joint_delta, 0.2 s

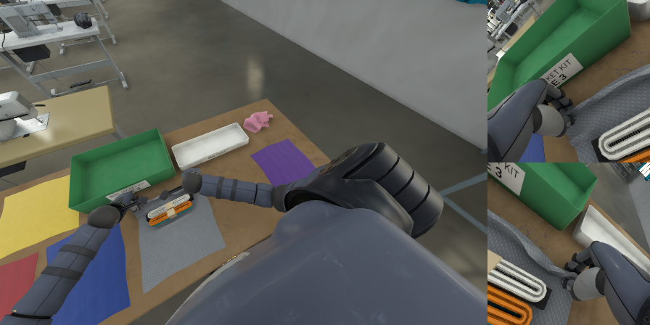R joints 16 12 -42 94 -10 -75 55, 510 -77 17, 0 0 -100, 99 -17 0, 0, tips 16 43 122, 21 55 125, 4 54 123, -12 51 122, -28 53 109. L joints 37 34 -64 86 22 -51 48, 570 152 16, 0 0 -100, -98 18 0, 0, tips 16 -45 122, 21 -58 125, 4 -57 124, -13 -54 122, -28 -56 109. Torso joints 800. Base. Head -40 56. Camera 105 -45 700, 43 -36 -83, -64 -77 0

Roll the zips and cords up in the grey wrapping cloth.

R499501500503500498500500t502510496i499492497m500499499r500500500l500500500 L499502501506500496501501t501492497i499508498m500501499r500501500l500500500
